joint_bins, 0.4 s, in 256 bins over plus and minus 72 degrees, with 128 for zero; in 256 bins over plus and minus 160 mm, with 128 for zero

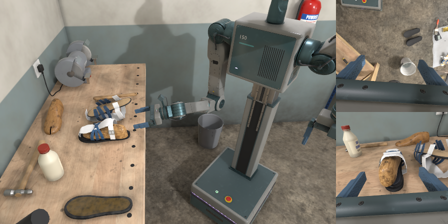R joints -1 -4 114 121 56 51, 566 -367 111, 68 -70 -21, -72 -69 0, 110. L joints -18 144 122 131 -48 25, 450 380 312, 0 0 -100, 0 100 0, 110. Torso joints 803. Camera 1165 358 856, -60 -52 -61, -66 75 0

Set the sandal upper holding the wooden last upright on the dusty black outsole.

128 128 128 128 128 127 255 128 128 128 128 128 128 255 128
